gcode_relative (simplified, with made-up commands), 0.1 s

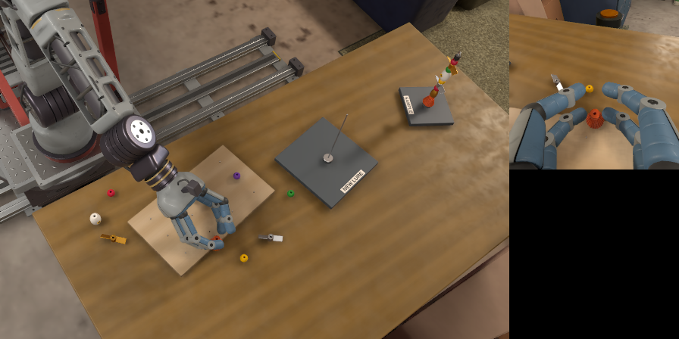R 897 101 60, 78 29 -55, 35 -94 0, 20, tips 18 -18 146, 18 18 146, -18 18 146, -18 -18 146. Camera 1207 -160 1011, -35 37 -86, 58 81 11

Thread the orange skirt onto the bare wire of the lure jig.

G91 G1 X0.5 Y-0.1 Z-1.1 A0.0 B-0.1 C-0.3 S13.0
M100 (thumb) 0.0 2.2 0.0
M100 (index) 0.0 -2.1 0.0
M100 (middle) 0.0 -2.1 0.0
M100 (ring) 0.0 1.2 0.0
